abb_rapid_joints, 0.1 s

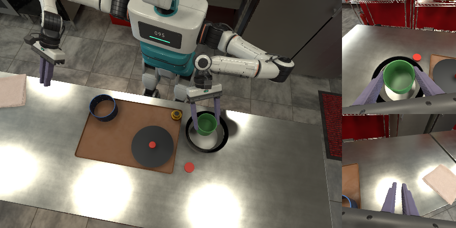R joints 137 74 -116 119 -105 80 59, 515 -387 1148, 64 -18 -75, -26 -96 0, 14. L joints 118 62 -95 136 -110 106 100, 444 323 1127, 58 40 -71, 56 -83 -1, 82. Torso joints 379. Camera 744 246 1883, -36 -10 -93, -34 94 3
T_ROB_R: MoveAbsJ [137.3,73.6,-115.6,119.0,-105.2,79.8,59.3], vmax, fine, tool0;
T_ROB_R: g_MoveTo 14.5;
T_ROB_L: MoveAbsJ [118.2,61.5,-94.9,136.0,-110.5,106.3,100.2], vmax, fine, tool0;
T_ROB_L: g_MoveTo 82.0;
Set_torso [379.2];

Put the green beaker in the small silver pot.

T_ROB_L: MoveAbsJ [118.0,62.3,-95.0,135.9,-111.0,105.9,99.4], vmax, fine, tool0;
T_ROB_L: g_MoveTo 70.9;
